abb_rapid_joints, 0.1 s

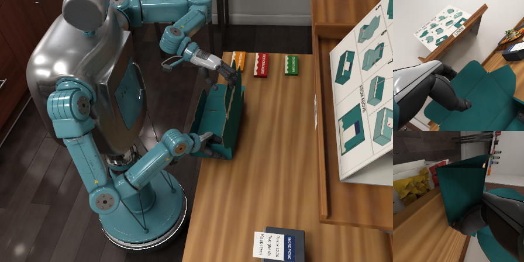R joints 17 29 -32 120 29 -58 -62, 475 -115 888, 73 -11 -68, 5 99 -11, 4, tips 15 37 123, 21 57 124, 4 56 125. L joints 88 22 -78 128 25 -92 78, 473 -13 1126, 44 -15 -88, -84 27 -47, 54, tips 15 -12 124, 21 -81 125, 4 -82 125. Torso joints 330. Base. Camera 622 -919 1977, -18 63 -76, 98 17 -10
T_ROB_R: MoveAbsJ [17.1,28.6,-32.3,120.1,28.6,-58.0,-62.0], vmax, fine, tool0;
T_ROB_R: g_MoveTo 4.3;
T_ROB_R: Set_thumb [15.4,37.2,123.1];
T_ROB_R: Set_index [21.3,57.0,124.2];
T_ROB_R: Set_middle [4.0,56.0,125.0];
T_ROB_L: MoveAbsJ [87.8,22.2,-77.8,127.9,24.6,-92.2,78.2], vmax, fine, tool0;
T_ROB_L: g_MoveTo 54.4;
T_ROB_L: Set_thumb [14.8,-12.2,124.4];
T_ROB_L: Set_index [21.4,-81.4,125.0];
T_ROB_L: Set_middle [4.2,-81.7,124.9];
Set_torso [329.8];
Set_base [0.0,0.0,0.0];

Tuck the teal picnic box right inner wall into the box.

T_ROB_R: MoveAbsJ [15.9,29.0,-32.5,119.6,27.3,-55.3,-63.2], vmax, fine, tool0;
T_ROB_R: g_MoveTo 0.0;
T_ROB_R: Set_thumb [16.4,52.1,117.3];
T_ROB_R: Set_index [20.8,49.2,121.2];
T_ROB_R: Set_middle [4.5,48.2,121.2];
T_ROB_L: MoveAbsJ [87.9,22.1,-77.8,127.8,24.7,-92.2,78.1], vmax, fine, tool0;
T_ROB_L: g_MoveTo 54.0;
T_ROB_L: Set_thumb [15.4,-11.6,123.7];
T_ROB_L: Set_index [21.6,-81.9,125.0];
T_ROB_L: Set_middle [4.3,-82.3,125.1];
Set_base [0.2,0.0,0.0];
